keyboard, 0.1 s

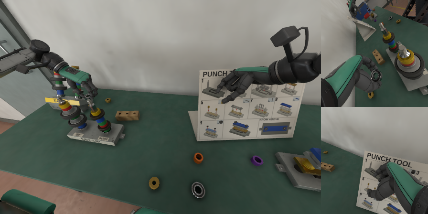R 211 232 311, -50 86 3, 4 -1 100, 28, tips 15 17 124, 15 77 125, 6 43 74, -10 40 66, -22 39 60. L -364 296 420, 0 100 1, -100 0 9, 34, tips 15 -21 124, 23 -70 125, 6 -71 125, -10 -41 56, -22 -41 51. Base. Head 13 33. Camera 445, -3 67 74, 100 4 0

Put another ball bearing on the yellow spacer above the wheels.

R> d24 r1 e1 L> a1 r14 s10 e4 x15
